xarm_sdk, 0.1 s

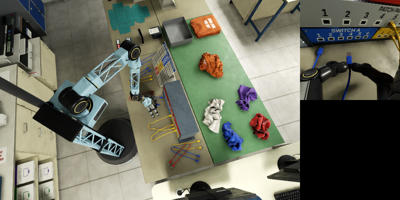R 472 -352 67, 25 -67 -70, -86 -48 15, 6, tips 0 -17 158, 30 127 155, 0 13 160, -30 126 155. Camera -26 -639 1659, 30 22 -93, 48 -88 -5
arm.set_servo_cartesian([472.2, -351.6, 66.9, 167.8, -44.1, -52.3])
arm.set_gripper_position(36)
arm.move_thumb(0.0, -17.1, 158.1)
arm.move_index(30.3, 126.7, 155.1)
arm.move_middle(0.0, 12.5, 160.4)
arm.move_ring(-30.3, 126.4, 155.4)

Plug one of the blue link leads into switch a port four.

arm.set_servo_cartesian([457.6, -374.2, 62.8, 168.5, -43.8, -45.6])
arm.set_gripper_position(0)
arm.move_thumb(0.0, -9.1, 153.2)
arm.move_index(30.3, 126.7, 155.2)
arm.move_middle(0.0, 0.6, 153.4)
arm.move_ring(-30.3, 126.4, 155.6)
